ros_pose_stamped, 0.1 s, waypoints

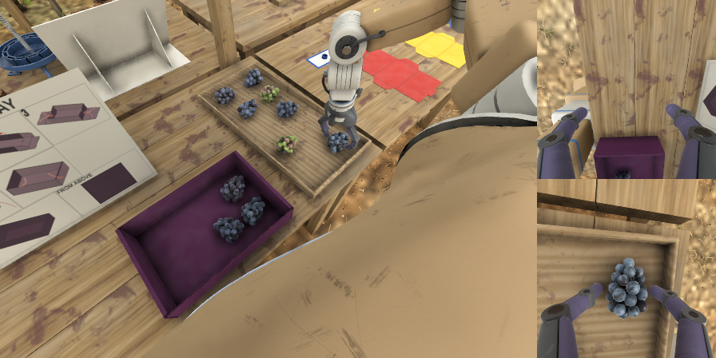R 284 -501 37, -9 -18 -98, -99 -8 11, 65, tips 0 -41 146, 0 40 147. L 301 321 191, 0 0 -100, 100 2 0, 111, tips 0 64 146, 0 -63 147. Base. Head -40 59. Camera 70 -44 584, 38 -33 -86, -65 -76 0
right_pose: {position: {x: 0.2842, y: -0.5013, z: 0.0373}, orientation: {x: 0.733, y: -0.673, z: 0.029, w: 0.099}}
right_gripper: {position: 0.0645}
right_thumb: {thumb_x: 0.0000, thumb_y: -0.0412, thumb_z: 0.1462}
right_index: {index_x: 0.0000, index_y: 0.0399, index_z: 0.1466}
left_pose: {position: {x: 0.3009, y: 0.3214, z: 0.1908}, orientation: {x: -0.700, y: -0.714, z: 0.000, w: 0.002}}
left_gripper: {position: 0.1106}
left_thumb: {thumb_x: 0.0000, thumb_y: 0.0639, thumb_z: 0.1464}
left_index: {index_x: 0.0000, index_y: -0.0632, index_z: 0.1468}
base: {forward: 0.0000, left: 0.0000, turn_left: 0.000}
head: {pan: -0.703, tilt: 1.038}

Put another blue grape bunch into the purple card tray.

right_pose: {position: {x: 0.2830, y: -0.5028, z: 0.0320}, orientation: {x: 0.735, y: -0.670, z: 0.030, w: 0.096}}
right_gripper: {position: 0.0559}
right_thumb: {thumb_x: 0.0000, thumb_y: -0.0362, thumb_z: 0.1462}
right_index: {index_x: 0.0000, index_y: 0.0349, index_z: 0.1465}
left_pose: {position: {x: 0.3003, y: 0.3214, z: 0.1911}, orientation: {x: -0.704, y: -0.710, z: 0.002, w: -0.002}}
left_gripper: {position: 0.1110}
left_thumb: {thumb_x: 0.0000, thumb_y: 0.0637, thumb_z: 0.1468}
left_index: {index_x: 0.0000, index_y: -0.0642, index_z: 0.1464}
head: {pan: -0.700, tilt: 1.037}
